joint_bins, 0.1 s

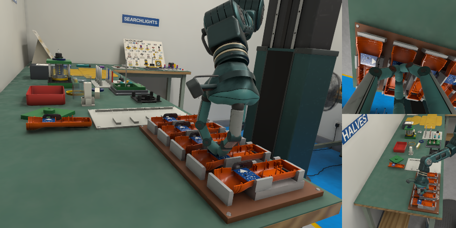R joints -46 -2 88 26 -54 137, 289 273 45, 1 1 -100, -18 -98 -1, 0, tips 0 -4 150, 8 5 150, -8 5 150. Torso joints 839. Base. Camera 537 634 225, -35 -90 -27, -94 34 8

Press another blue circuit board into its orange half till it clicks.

128 125 139 126 121 132 0 128 128 128 128 128 128 127 129 129 128 128 128 128
